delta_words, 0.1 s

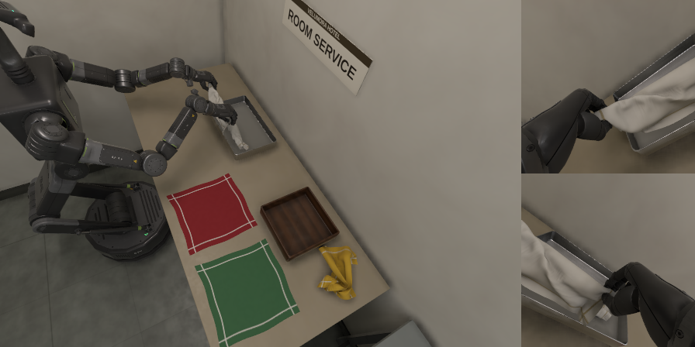R -84 935 945, 21 97 11, 87 -24 44, 0, tips 16 45 121, 21 60 125, 4 59 124, -13 54 122, -27 56 109. L -188 933 1152, 22 97 11, -87 25 -43, 0, tips 15 -49 121, 20 -60 126, 3 -57 124, -13 -52 122, -28 -54 110. Base. Camera 1875, 7 82 56, 100 -8 0

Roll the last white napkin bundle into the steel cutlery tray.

R right 1t503522489i499482493m500494497r500500500l500501500 L right 1 open 1t504480489i500522491m501506497r500500500l500500500 B508496500
